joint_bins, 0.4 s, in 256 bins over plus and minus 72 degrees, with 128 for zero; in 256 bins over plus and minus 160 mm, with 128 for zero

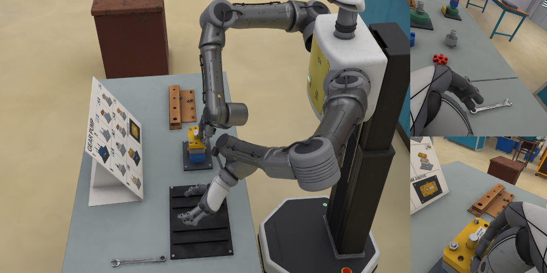R joints 109 9 -110 90 -93 87 3, 527 39 115, 34 6 -94, 22 -97 2, 0, tips 18 39 123, 19 62 124, 7 47 80, -11 43 72. L joints 81 83 -100 127 -153 72 7, 596 382 158, 76 -27 -59, -18 -96 21, 68, tips 12 -9 134, 26 -93 135, 7 -93 135, -11 -44 71. Torso joints 765. Base. Camera 555 1336 1279, -2 -75 -66, -100 6 -3

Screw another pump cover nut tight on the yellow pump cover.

114 121 131 84 166 152 162 0 129 132 126 129 125 127 128 128 124 128 128 125 128 128 128 128 128 128 128 167 128 128 128 128 128 128 128 128 128 128 128 128 128 128 128 128
